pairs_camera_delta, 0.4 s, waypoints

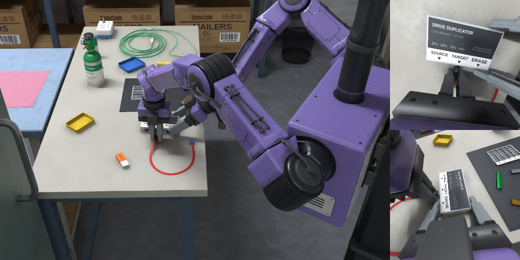R -66 -24 1489, -76 44 48, 12 -63 77, 70. L -122 19 1448, 1 78 63, 99 6 -9, 13. Base. Camera 948, 0 -77 -63

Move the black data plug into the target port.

R: position x=-1 y=+1 z=+0 rotation rx=+0.0 ry=-0.1 rz=-0.1 grip=-10 | L: position x=+0 y=-3 z=+3 rotation rx=+0.1 ry=+0.0 rz=-0.1 grip=-13
